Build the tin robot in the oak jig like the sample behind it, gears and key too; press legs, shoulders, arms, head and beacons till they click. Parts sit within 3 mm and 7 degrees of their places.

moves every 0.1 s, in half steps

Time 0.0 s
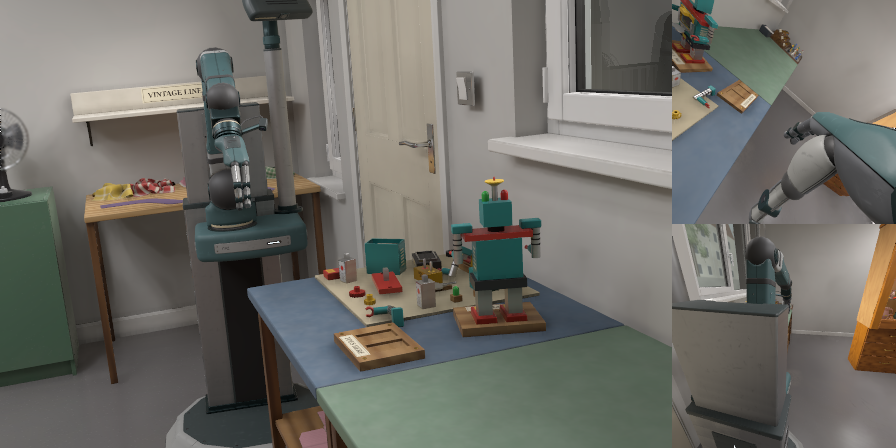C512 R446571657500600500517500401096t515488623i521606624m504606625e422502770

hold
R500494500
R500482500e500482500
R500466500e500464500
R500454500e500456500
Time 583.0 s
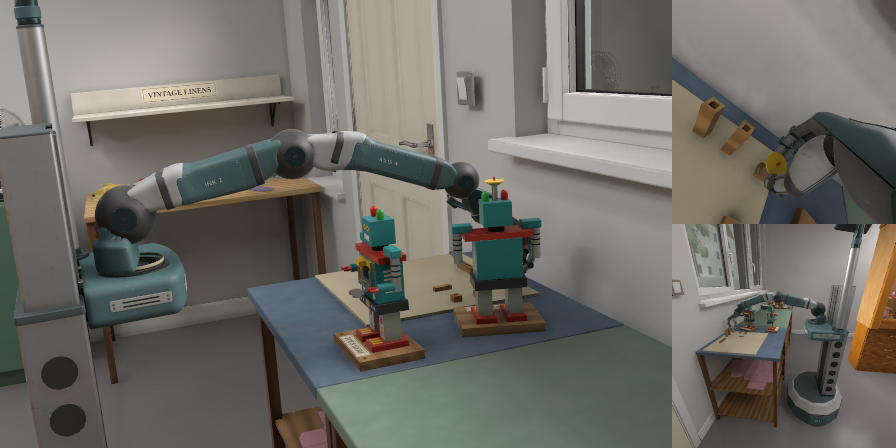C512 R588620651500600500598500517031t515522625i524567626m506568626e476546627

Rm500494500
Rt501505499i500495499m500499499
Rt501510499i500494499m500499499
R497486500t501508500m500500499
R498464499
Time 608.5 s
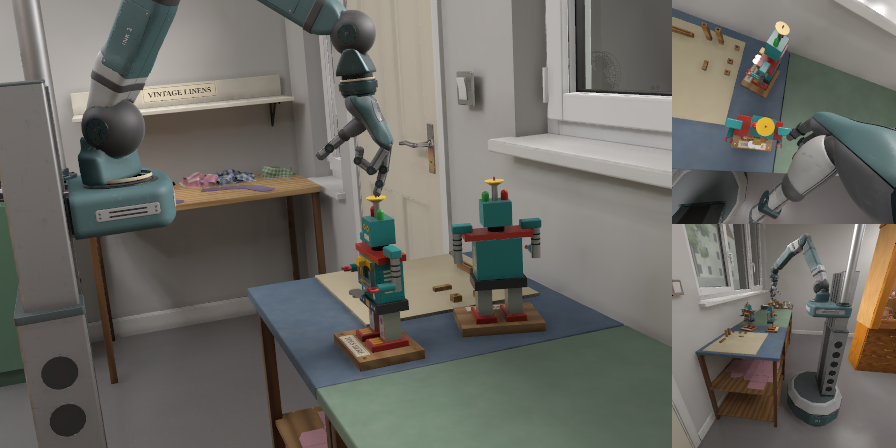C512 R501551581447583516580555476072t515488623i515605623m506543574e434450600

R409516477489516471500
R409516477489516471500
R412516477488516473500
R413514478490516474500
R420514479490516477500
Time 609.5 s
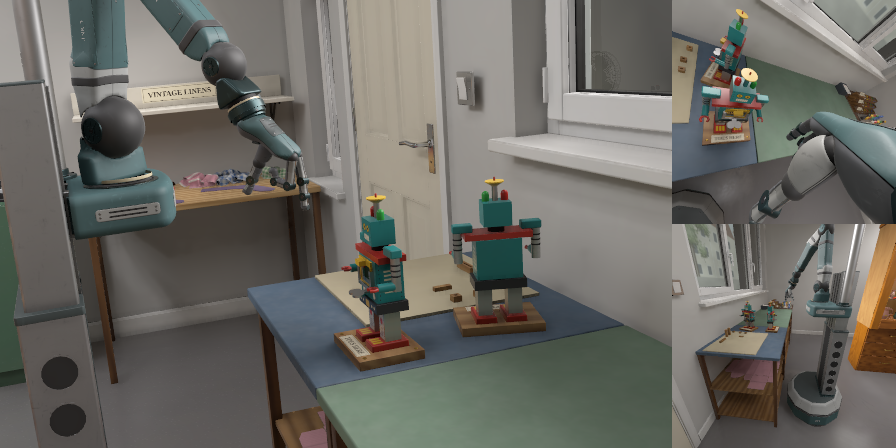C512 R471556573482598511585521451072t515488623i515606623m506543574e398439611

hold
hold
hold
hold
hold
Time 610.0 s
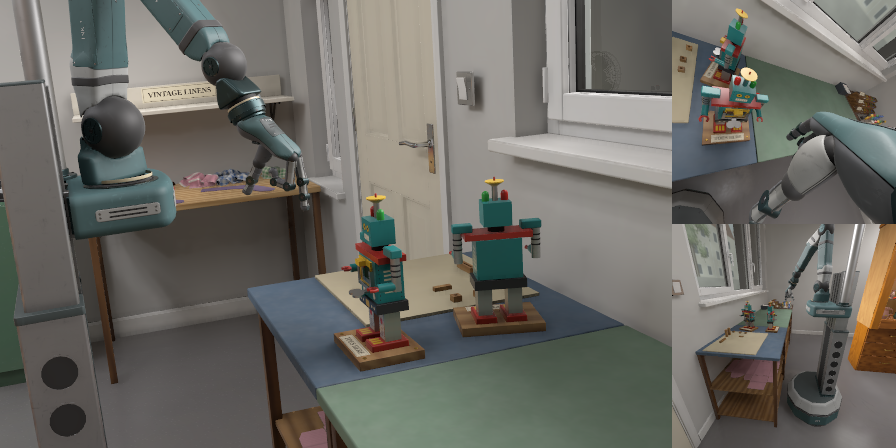C512 R471556573482598511585521451072t515488623i515606623m506543574e398439611

hold
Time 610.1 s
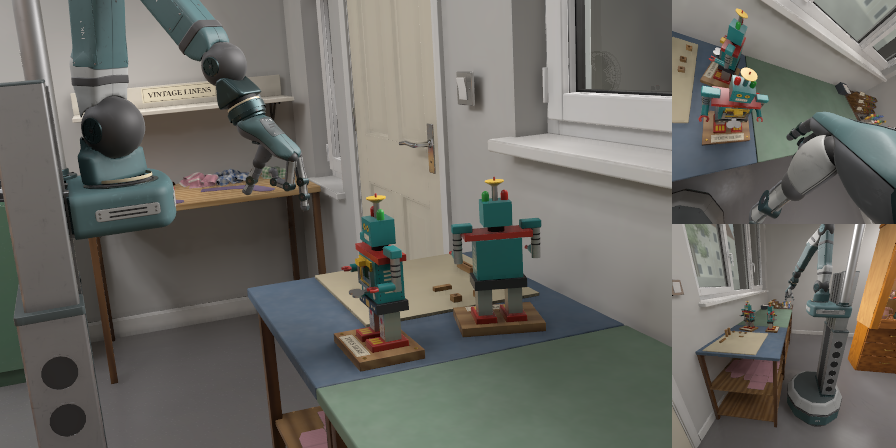C512 R471556573482598511585521451072t515488623i515606623m506543574e398439611

hold
hold
hold
hold
hold
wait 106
done
